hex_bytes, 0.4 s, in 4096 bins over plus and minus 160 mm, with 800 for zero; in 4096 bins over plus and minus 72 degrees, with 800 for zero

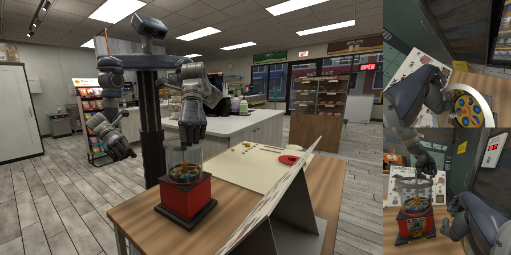R -197 228 560, 64 76 -12, 28 -38 -88, 8, tips 17 31 106, 18 64 108, 7 43 74, -10 40 66, -21 39 59. L -30 168 481, -13 99 7, -3 -8 100, 14, tips 17 -26 106, 17 -67 107, 7 -44 73, -10 -41 64, -22 -40 58. Base. Camera 1314, -1 22 98, 100 4 0

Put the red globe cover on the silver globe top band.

800800800800800800EAB8008008008008008008008008008008008008008008007FF80152A800800800D9680080080080080080080080180E80080380D80B80380E800800800
